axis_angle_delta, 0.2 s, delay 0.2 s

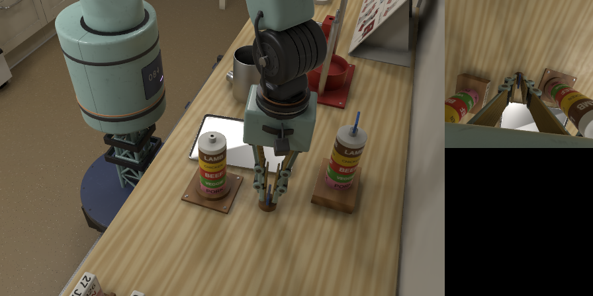R 610 -386 52, 0 0 -100, -99 -15 0, 14. Camera 702 -941 734, -24 66 -71, 94 34 1

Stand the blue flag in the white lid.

position: 0.0 0.0 0.0; rotation: -0.48 -0.86 0.18 0.1; gripper: 0.1
